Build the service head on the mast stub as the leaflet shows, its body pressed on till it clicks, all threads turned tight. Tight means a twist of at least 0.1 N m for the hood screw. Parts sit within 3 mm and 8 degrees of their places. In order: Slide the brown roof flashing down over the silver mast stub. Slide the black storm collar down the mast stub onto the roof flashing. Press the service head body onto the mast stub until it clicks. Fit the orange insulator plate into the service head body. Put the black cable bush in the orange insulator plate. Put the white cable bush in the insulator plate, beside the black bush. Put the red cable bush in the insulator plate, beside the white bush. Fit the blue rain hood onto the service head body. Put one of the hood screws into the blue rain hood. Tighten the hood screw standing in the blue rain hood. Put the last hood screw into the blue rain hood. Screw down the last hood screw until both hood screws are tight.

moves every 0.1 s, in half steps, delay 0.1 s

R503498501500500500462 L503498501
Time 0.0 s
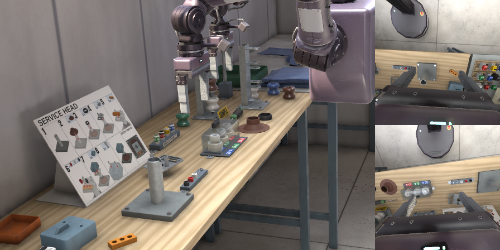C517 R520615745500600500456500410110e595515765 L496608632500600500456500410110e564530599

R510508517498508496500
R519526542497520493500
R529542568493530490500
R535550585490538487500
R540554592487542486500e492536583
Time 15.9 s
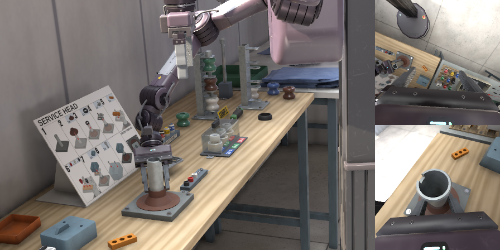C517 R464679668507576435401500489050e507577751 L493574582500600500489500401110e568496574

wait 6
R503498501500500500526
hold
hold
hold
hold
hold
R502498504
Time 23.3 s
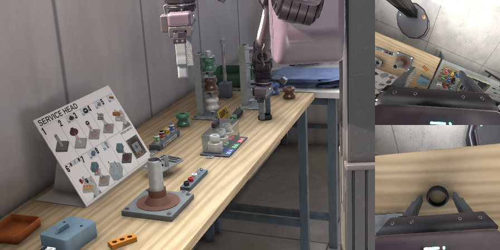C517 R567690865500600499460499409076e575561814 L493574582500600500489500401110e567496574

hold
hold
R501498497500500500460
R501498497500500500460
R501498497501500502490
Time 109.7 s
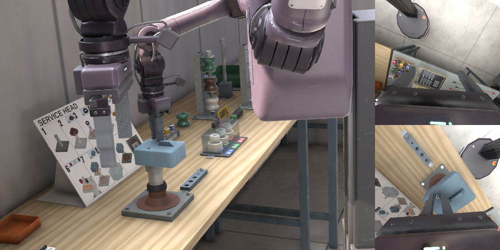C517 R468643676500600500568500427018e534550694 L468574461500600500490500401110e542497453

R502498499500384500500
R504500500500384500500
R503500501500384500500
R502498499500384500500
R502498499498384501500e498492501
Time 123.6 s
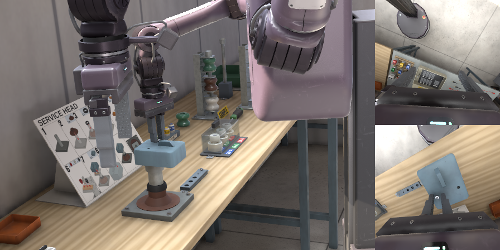C517 R467643676500600500446500416018e534551694 L467574461500600500490500401110e542497453

R504498500500384500500
R502498499498384501500
R504500498500384500500
R502500499500384500500
R502498499500384500500
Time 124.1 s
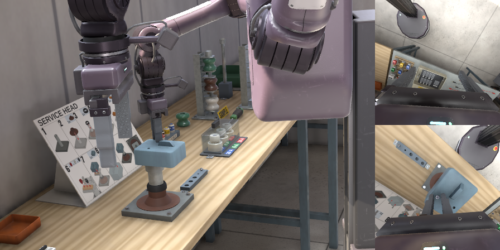C517 R468643676500600500541500409018e535550694 L468574461500600500490500401110e542497453

R502498499500384500500
R504498498500384500500
R502498499500384500500e496494500
R503498501500384500500
R502498499500384500500
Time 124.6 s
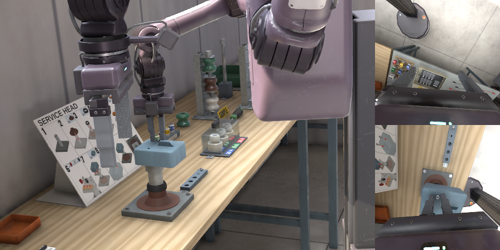C517 R467643676500600500600500507018e534549694 L468574461500600500490500401110e542497453

R504500498500384500500
R502500499499384503500
R503498501498384501500e498494501
R503498501500384500500
R500498500501384502500
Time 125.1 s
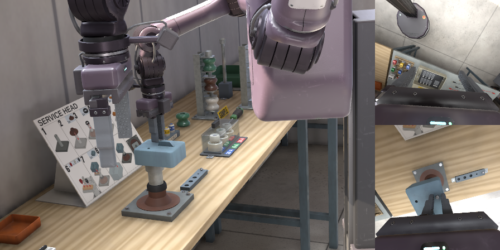C517 R468643676500600500539500592018e534549694 L468574461500600500490500401110e542497453

R502500499500384500500
R502498499500384500500
R502498499500384500500e494492501
R504498498500384500500
R502498499500382500500
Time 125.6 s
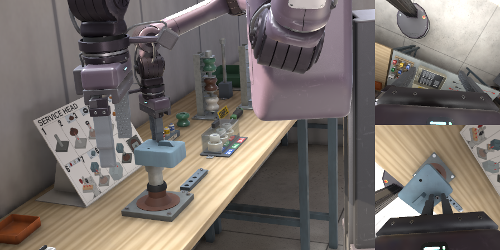C517 R467643676500600500444500583018e534548694 L467574461500600500490500401110e542497453

R502500499500384500500
R502498499500384500500
R502498499500410500500
R503498501498458501500
hold
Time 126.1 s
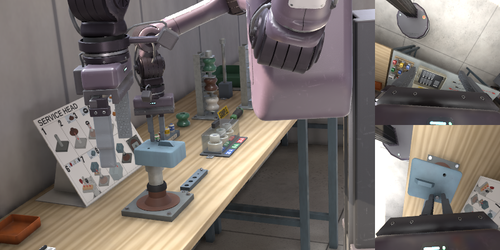C517 R468643676500600500400500501018e534548694 L467574461500600500490500401110e542497453

R502498499500500500500
hold
R502498499500500500482
hold
hold
hold
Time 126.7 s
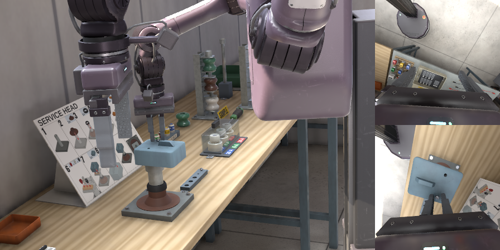C517 R467643676500600500400500501018e534548694 L467574461500600500490500401110e542497453

hold
hold
R502500499500526500500e495494498 Le496500502
R502500499500574500500
R502500499500606500500
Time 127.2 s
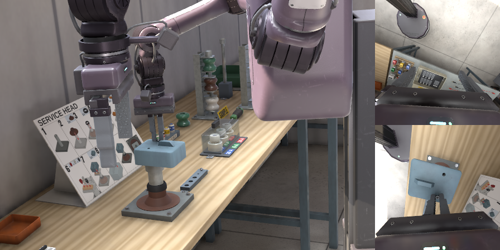C517 R468643676500600500401500517009e534547694 L468574461500600500490500401110e542497453

R502500499500614500500
R502500499500616500500
R502500499500616500500
R502500499500616500500e496500500
R502500499500616500500
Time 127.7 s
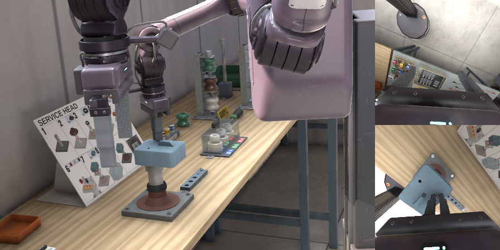C517 R468643676500600500469500595009e534549694 L468574461500600500490500401110e542497453

R502500499500616500500
R502500499500616500500
R502500499500616500500
R502500499500616500500e493498499 Le496500502
R502500499500616500500
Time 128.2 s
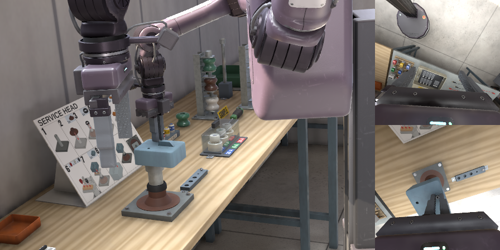C517 R468643676500600500579500562009e535549694 L468574461500600500490500401110e542496453

R502500499500616500500
R502500499500616500500
R502500499500616500500
R502500499500616500500
R502500499500616500500
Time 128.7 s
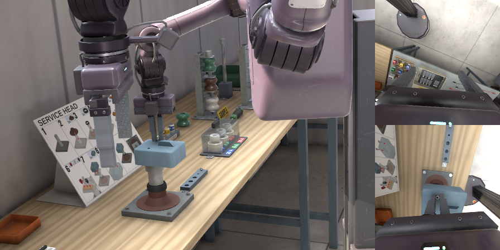C517 R468644676500600500590500457009e535550694 L467574461500600500490500401110e542496453

R502500499500616500500e491500500
R502500499500616500500
R502500499500616500500
R502500499500616500500
R502500499500616500500
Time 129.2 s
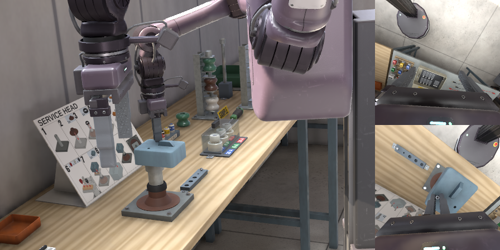C517 R468644676500600500502500400009e535551694 L468574461500600500490500401110e542497453

R502500499500616500500
R502500499500616500500e496498500
R502500499500616500500
R502500499500590500500
R502500499500542500500
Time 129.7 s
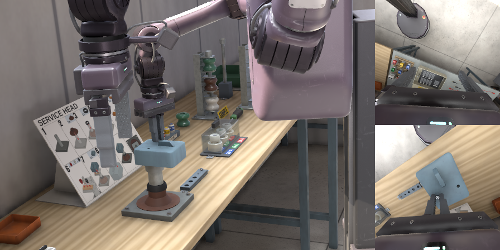C517 R468644676500600500416500446009e535551694 L468574461500600500490500401110e542496453

hold
R502500499500502500500
hold
hold
R502500499501500502510
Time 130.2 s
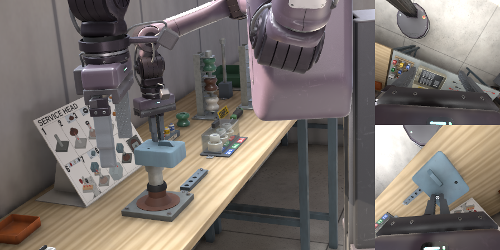C517 R468644676501600500413500451009e535551694 L468574461500600500490500401110e542496453

R502500499500500500509
hold
hold
hold
hold
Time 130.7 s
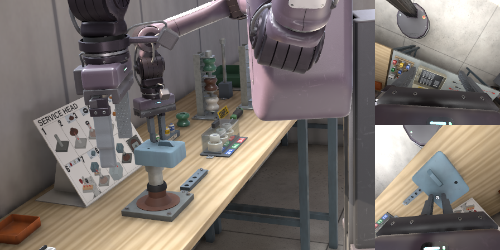C517 R468644676501600500413500451018e534551694 L467574461500600500490500401110e542497453

R502498499501472502500
R502496499501426502500
R502496499500396500500
R502498499500386500500
R502500499500384500500e494492501
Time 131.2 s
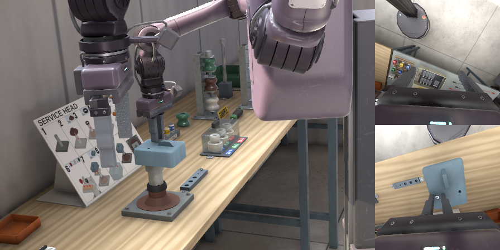C517 R467643675500600500465500406018e535551694 L468574461500600500490500401110e542496453

R503498501500384500500
R502496499500384500500
R504498498500384500500
R502500499500384500500
R502500499500384500500
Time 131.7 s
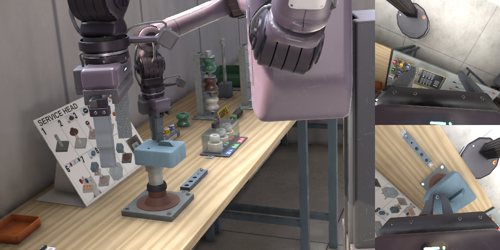C517 R468644676500600500568500427018e535550694 L468574461500600500490500401110e542497453

R502498499500384500500e491494500
R502498499500384500500
R502498499500384500500
R504500500500384500500
R503498501501386502500
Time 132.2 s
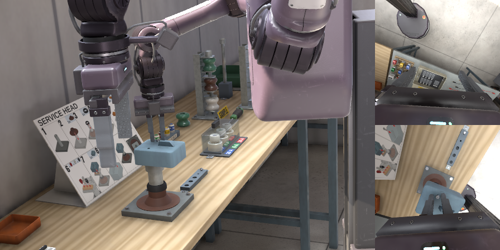C517 R467643675500600500598500517018e534549694 L467574461500600500490500401110e542497453

R502498499501384502500
R502500499500384500500e494492501
R502500499500384500500
R502498499500384500500
R504498498500384500500
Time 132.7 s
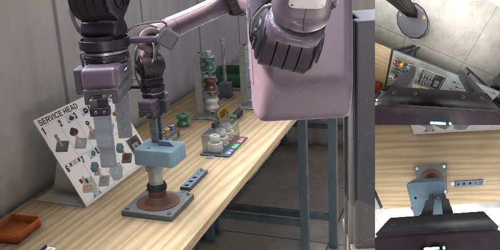C517 R467644676500600500529500596018e534548694 L467574461500600500490500401110e542497453

R502498499500384500500
R503498501500384500500
R503498501500384500500e494494501
R502500499500386500500
R502500499500384500500
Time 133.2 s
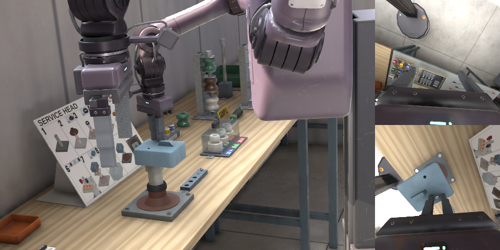C517 R468644676500600500421500561018e534548694 L468574461500600500490500401110e542496453

R502500499500384500500
R502498499500410500500
R502498499500458500500
hold
hold
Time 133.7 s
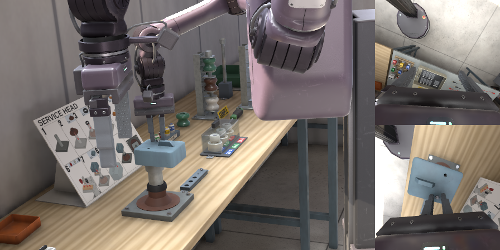C517 R468644676500600500400500502018e534548694 L467574461500600500490500401110e542496453

R502498499500500500482
hold
hold
hold
hold
hold
